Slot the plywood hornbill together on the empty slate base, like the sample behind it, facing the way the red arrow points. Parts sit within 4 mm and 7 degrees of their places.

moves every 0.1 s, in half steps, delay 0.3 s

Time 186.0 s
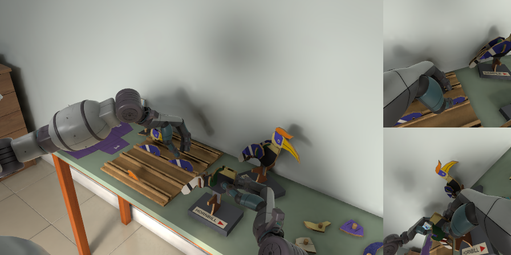C530 R530639413425500566566514574001t522544653i534564655m509568654e517684259 L494652472533592481442504419021t522463653i534421655m509421655e353643443

L505524497
L502516499
L502508499
hold
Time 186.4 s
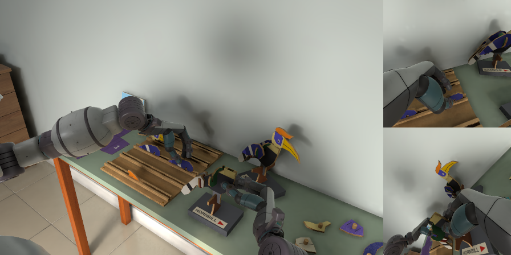C530 R530639413425500566566515574001t522544653i534564655m509568654e517684259 L495659471533592480442504419021t522463653i534421655m509421655e353646441

hold
hold
Lt500497501i500504500m500504500
Lt500496501i500505500m500506500
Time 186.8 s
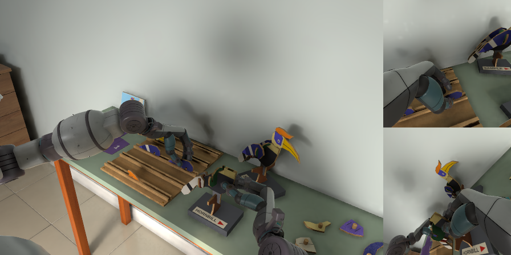C530 R530639413425500566566514574001t522544653i534564655m509568654e517684259 L496661471533592480442504418021t522463653i534421655m509421655e353647441

Lt500495500i500506500
Lt500494500i500506500m500506500
Lt500494500i500506500m500506500
Lt500495500i500506500m500506500
Lt500494500i500506500m500506500
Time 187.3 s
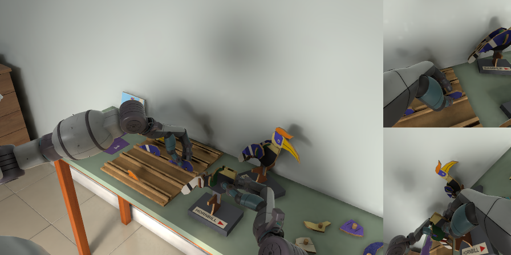C530 R530639413425500566566515574001t522544653i534564655m509568654e517684259 L496661471533592481442504418011t522458654i534427655m509427655e353647441

Lt500495498i499502499m500502498
Lt501488496i498504498m500504497
Lt502482493i498507496m499507495
L500498500t502482493i498508496
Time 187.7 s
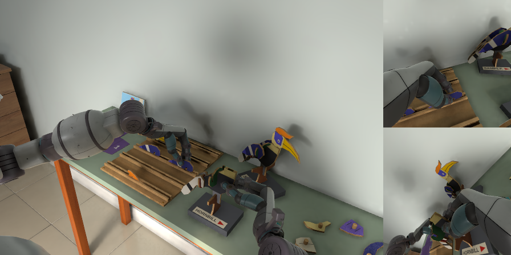C530 R530639413425500566566514574001t522544653i534564655m509568654e517684259 L496661471533592481442504418003t522455654i534432656m509432656e353647441

L500496500t502482494i498510497m499509496
L500490500i498510497
L500484500e500486507
L500474500500502500500
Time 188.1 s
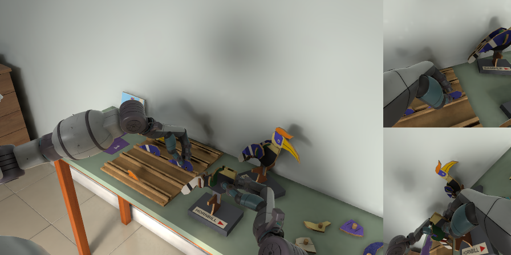C530 R530639413425500566566515574001t522544653i534564655m509568654e517684259 L496661471533592480442504418001t522453653i534432654m509432654e353647441

L500462500
L500458500
L500456500
L500464500
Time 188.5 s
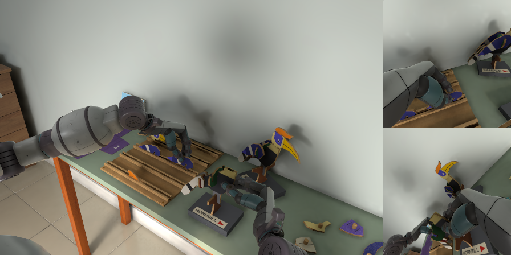C530 R530639413425500566566514574001t522544653i534564655m509568654e517684259 L496656471533592480442504419001t522453653i534432655m509432654e353645442

L500476500
L502488499
L500494500
hold
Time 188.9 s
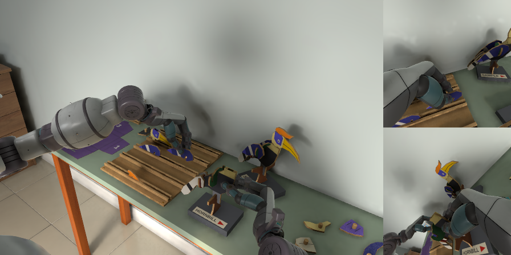C530 R530639413425500566566514574001t522544653i534564655m509568654e517684259 L496648471533592480442504419001t522453653i534432655m509432654e355642444

hold
hold
hold
L503492493499500498500
L505480482498500497500
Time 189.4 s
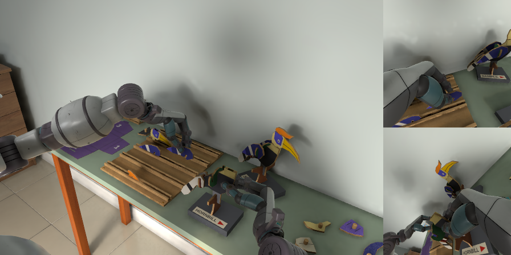C530 R530639413425500566566515574001t522544653i534564655m509568654e517684259 L496647471533592480441504419001t522453653i534432655m509432654e355641445

L510462467496500493500
L517446456494500490500
L521434444491500487500
L523428436490500485500e522498505
L526430433488500484500e525500503
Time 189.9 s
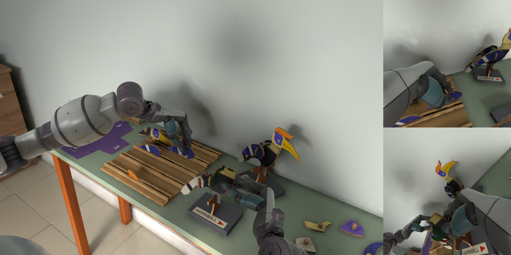C530 R530639413425500566566515574001t522544653i534564655m509568654e517684259 L497643467536591479442504419001t522453653i534432655m509432654e356641445

L530436431486500483500e532508498
L537450429487500480500e537520491
L542462428486500478500
L544472431487500480500
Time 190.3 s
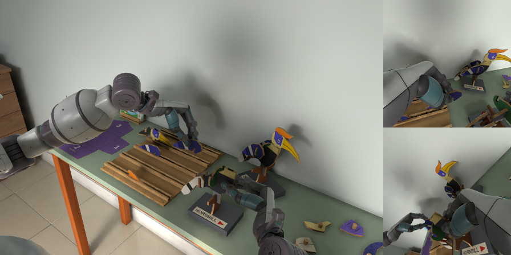C530 R530639413425500566566514574001t521544653i534564655m509568654e517684259 L502628454545585473442504418001t522453653i534432655m509432654e361641445

L543484437486500483500
L539498446491500487500
L535508458495500492500
L528516473497500495500
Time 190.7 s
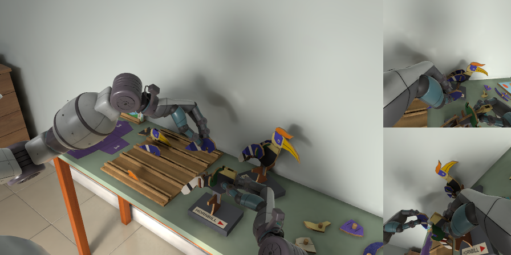C530 R530639413425500566566514574001t522544653i534564655m509568654e517684259 L511618439557574465443505418001t522453653i534432655m509432654e370647442

L519520485
L509518492
L503512498
hold
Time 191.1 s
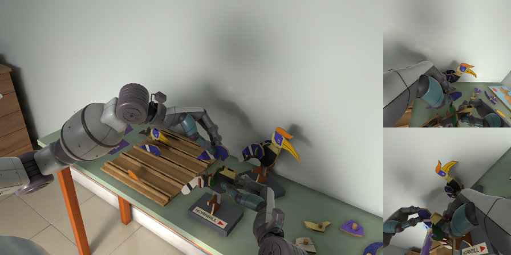C530 R530639413425500566566515574001t522544653i534564655m509568654e517684259 L519619429562568462444505417001t522453653i534432655m509432654e377653438

L500502500
hold
hold
hold
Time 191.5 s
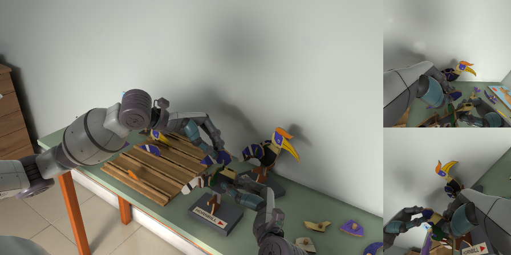C530 R530639413425500566566514574001t522544653i534564655m509568654e517684259 L520622429562568462444505417001t522453653i534432655m509432654e377654437

L500502500t503475490i497513494m499512494
L500504500t503473489i497514494
L498508501498500501500t503472489i497514494m498513494
L498512501m498513494
L500512500
L500512500e493502500
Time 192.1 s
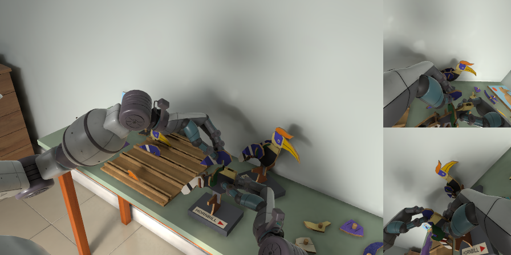C530 R530639413425500566566515574001t522544653i534564655m509568654e517684259 L520622428562568462444505417000t522453653i533433655m510432654e377655437

L500512500e491500501
L500512500
L500510500
L500510500
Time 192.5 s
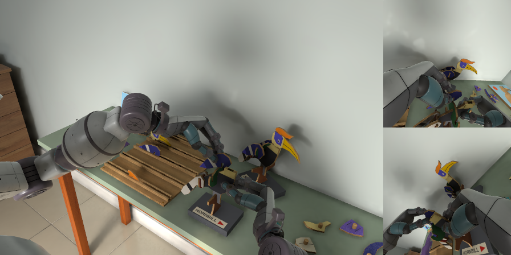C530 R530639413425500566566515574001t522544653i534564655m509568654e517684259 L520625428562568461444504417000t521453653i533433655m509432655e376655436

hold
L502506499
hold
hold
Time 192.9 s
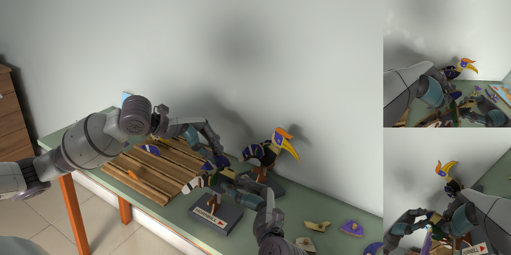C530 R530639413425500566566515574001t522544653i534564655m509567654e517684259 L520626429562568461444504417000t521452653i533432655m509432655e375656436

hold
L501506497
L501510497
L502516499500500504500
L502520499
L503520498502502503500
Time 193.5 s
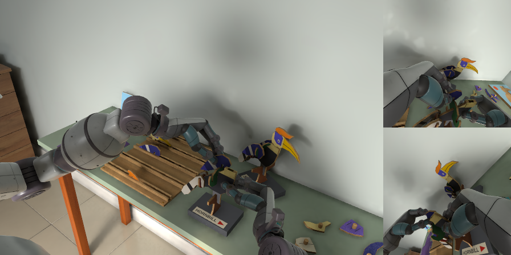C530 R530639413425500566566515574001t522544653i534564655m509567654e517684259 L520626429563568461444504417000t521452653i533432655m509432655e374656436

L502522499503502505500
L502520499
L503520498500500504500
L503520498500502504500
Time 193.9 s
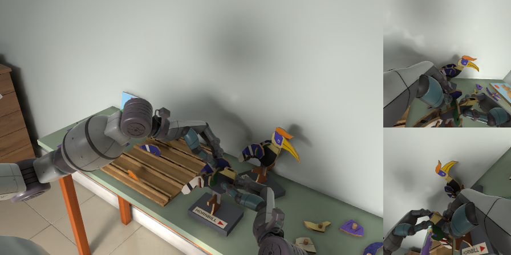C530 R530639413425500566566515574001t522544653i534564655m509567654e517684259 L520629429561569461444504418000t522452653i533432655m509432655e374657435

L503518498502502503500
L501514497502500503500
L501510497
L502508496
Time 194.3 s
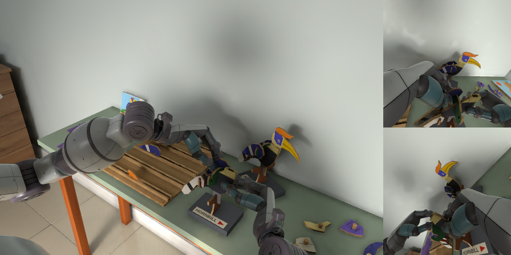C530 R530639413425500566566515574001t522544653i534564655m509567654e517684259 L520633429559571461443503418000t521452653i533432655m509432655e374657435

hold
hold
hold
hold
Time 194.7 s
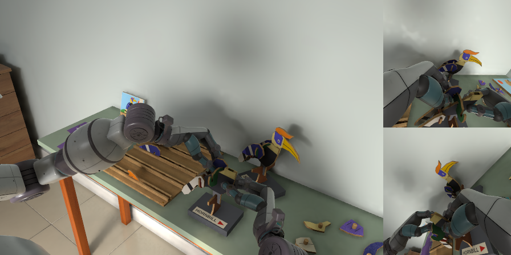C530 R530639413425500566566515574001t522544653i534564655m509567654e517684259 L520635429558572462443503418000t521452653i533432655m509432655e374657435

hold
hold
hold
hold
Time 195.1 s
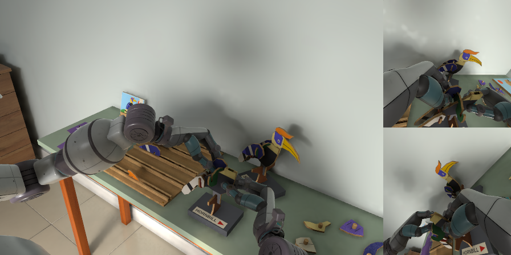C530 R530639413425500566566515574001t522544653i534564655m509567654e517684259 L520635429558572462443503418000t521452653i533432655m509432655e374657435

Lm499514492
hold
L502500499t503477491i498512495m499513493
Lt503480493i498511496m499511495
L502496499t502481493i498510496
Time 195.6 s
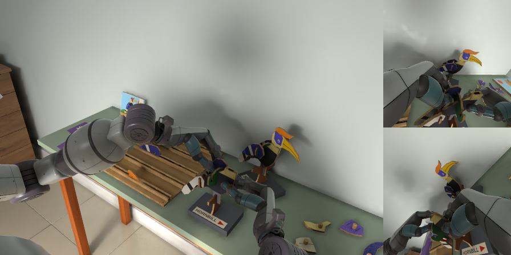C530 R530639413425500566566515574001t522544653i534564655m509567654e517684259 L520635429558572462443503418000t521452653i533432655m509432655e374657435

L501492497t502483494i498509497m498510495
L501490497t502484494
L501488497t502484495m499509495
L503488498t502484495i498508497
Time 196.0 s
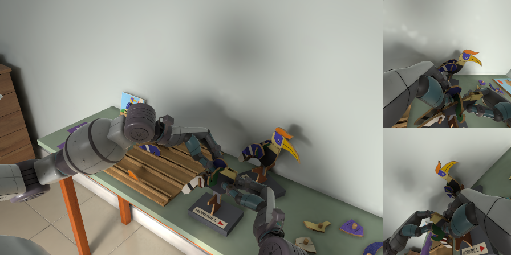C530 R530639413425500566566515574001t522544653i534564655m509567654e517684259 L520635429558572462443503418000t522453653i534432655m510432655e374657435

L503490498t503485495m499508496
R498502501 Li498507497
L501494497
hold
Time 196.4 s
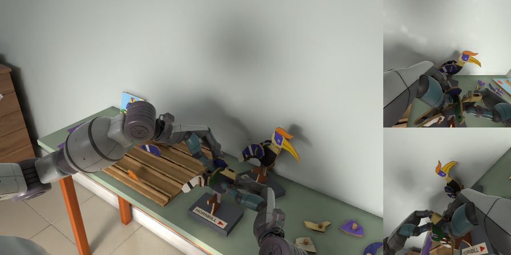C530 R530639413425500566566514574001t521544653i534563655m509568654e517684259 L521633428558572462443503418001t520454653i534433655m509432654e375656435

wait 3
L500498500t505482494i498509497m500509496
L500500500498500501500t506472489i497513495m499513494
L499500498502500506500t506470488i497515494m499515493
L501496497508500512500
L503494498512500516500t506470487
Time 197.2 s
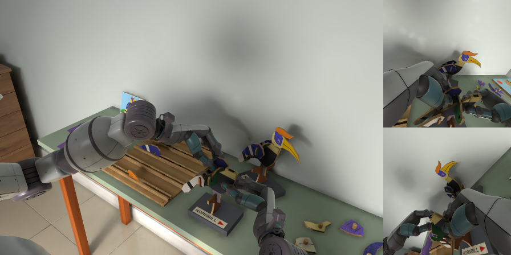C530 R531639413425500566566514574001t521544653i534563655m509568654e517684259 L521633428558573462443503418001t520453653i533433655m508432654e375656436

L505492497514498517500m499515492
L504492495514498517500
L504492495514498517500e533462522
L506492494515498519500
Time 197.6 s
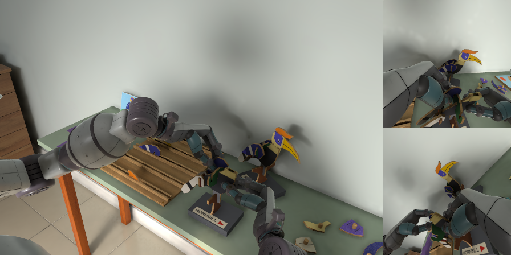C530 R530639413425500566566514574001t521544653i534563655m509568654e517684259 L520633428552578466443502418000t520453653i534433655m508432655e379653438

L506492494515498519500
L504494495512498516500
L503496498509500511500
L502498499504500507500
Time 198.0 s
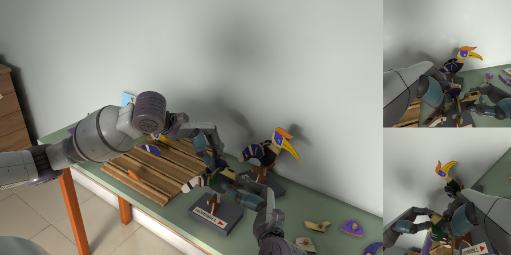C530 R530639413425500566566514574001t522544653i534563655m509568654e517684259 L521631428542587475444503417000t521453653i534433655m508432655e386646442

hold
hold
hold
hold
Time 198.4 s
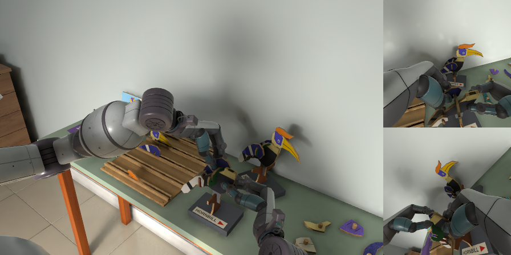C530 R530639413425500566566514574001t522544653i534563655m509568654e517684259 L521631427535592481444504417000t521453653i534433655m508432655e391641444

L500502500
L500506500
hold
L500506500
hold
Lt507470488
hold
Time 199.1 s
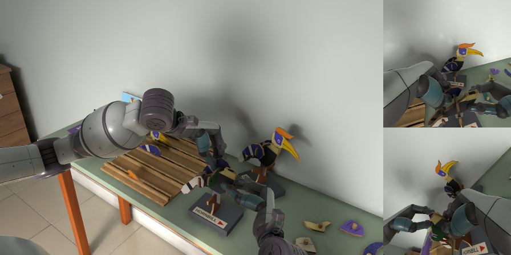C530 R530639413425500566566515574001t522544653i534563655m509568654e517684259 L521631427535592481444504417000t521453653i534433655m508432655e391641444

hold
Rt502516495i498491496
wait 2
L500506500499500498500
L500508500497502495500
L498508501493502493500
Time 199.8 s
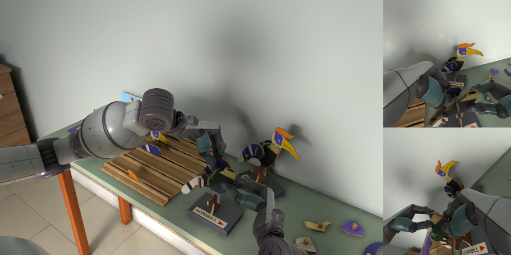C530 R530639413425500566566515574001t522544653i534564654m509568654e517684259 L521631427535592481444504417000t521453653i534433655m508432655e391642444

L498510501491502489500
L498510501492502491500
L498508501496502493500i496516493
L500506500498502497500
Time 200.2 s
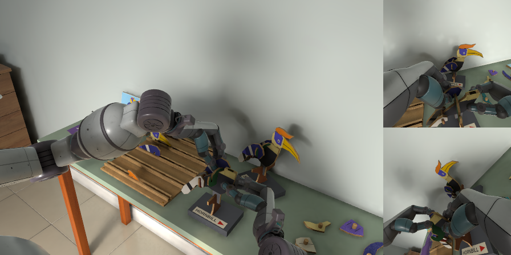C530 R530639413425500566566515574001t522544653i534564654m509568654e517684259 L521632428539590478444504417000t521453653i534433655m508432655e389643443

L500506500
hold
L500504500500500500500
hold
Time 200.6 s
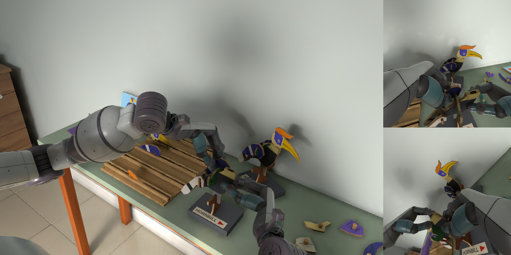C530 R530639413425500566566515574001t521544653i534564654m509568654e517684259 L521632428542587474443503418000t522452653i534432655m508432655e385646442

hold
Lt503485495i498509497m500508496
Lt501500500i500501500m500501500
L499502498t500501500i500499500m500499500
hold
L499500498t500500499i500499499m500499499
L499496498t500501500
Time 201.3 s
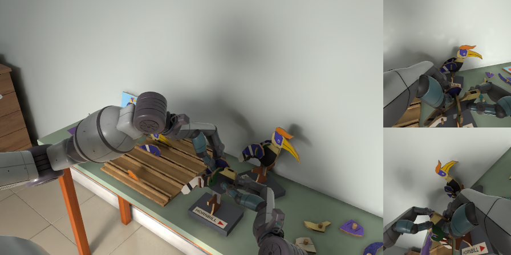C530 R530639413425500566566515574001t522544653i534564654m509567654e517684259 L521632428542587474443503418001t522453653i534432655m508432655e385647441

L496492500t500504500i500495500m499495500
L494486502t500505500i499494500m500494500
L490482504t500503500i499496500m501496500
L492478505i500499500m501499500
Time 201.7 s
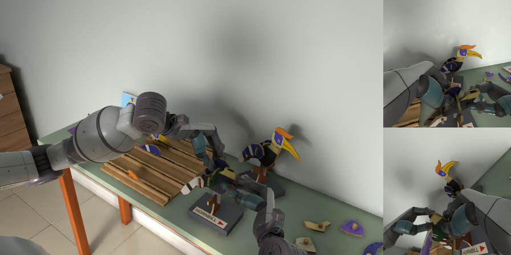C530 R530639413425500566566515574001t522544653i534564654m509568654e517684259 L520632427542587474443503418005t522455653i534430655m508430655e385647442

L495476503i500501500m501501500
L500476500498502501500t500499500e509480511
L508478495497502502500i500501500
L513478491496502505500
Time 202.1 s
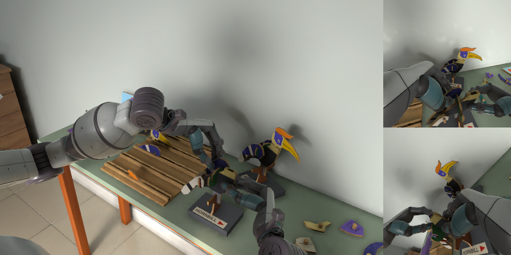C530 R530639413425500566566515574001t522544653i534564654m509568654e517684259 L519629428542587474443503418014t522459653i533424655m509425655e385645443

L513480491
L510486494498502501500
R500500500 L505492497
L502498499
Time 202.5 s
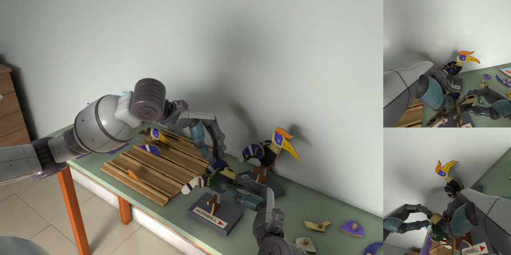C530 R530639413425500566566515574001t522544653i534564654m509568654e517684259 L520624427540587472442501419012t522458653i533426655m509426655e388641444

hold
hold
hold
Lt500498500i500502500m500502500
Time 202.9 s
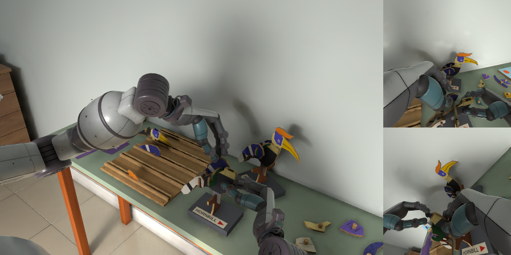C530 R530639413425500566566515574001t522544653i534564654m509568654e517684259 L521622426540587471441500419012t522458653i533426655m509426655e391640445

Lt500495500i500506500m500506500
Lt500495500
Lt500495500i500506500m500506500
Lt500495500i500505500m500501500
L500502500t500495500
L499506498t500497499i500502499m500503499
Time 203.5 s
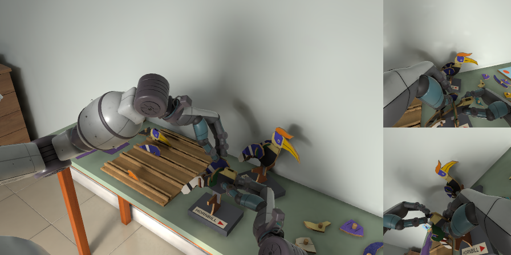C530 R530639413425500566566515574001t522544653i534564654m509568654e517684259 L521622426540587471441500419004t522454653i534430655m509430655e391640445

L499508498502500503500t501490496i499506497m499509497
L503506498503500505500t501484494i498509497m499512496
L508504495506502510500t501490496i499506498m499508497
L511504491511502514500t501496499i499503499m499505498
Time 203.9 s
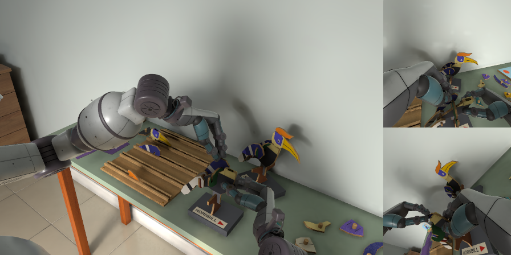C530 R530639413425500566566515574001t521544653i534564654m509568654e517684259 L521622426540587471441500419000t522449653i534435655m509432655e391640444

L512504490514502517500
L514504489515502519500
L514506489514502517500
L512508490512502516500
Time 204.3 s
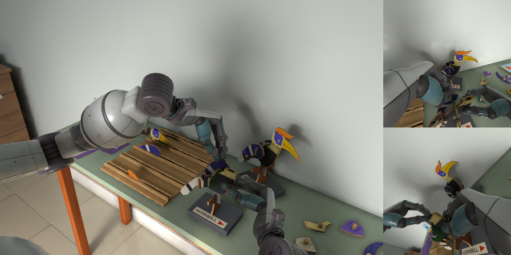C530 R530639413425500566566514574001t521544653i534563654m509568654e517684259 L522623426535590474440500420000t521447652i534437654m509434655e394637445

L509512492508502512500
L506514494503500508500
L501514494500500504500
hold
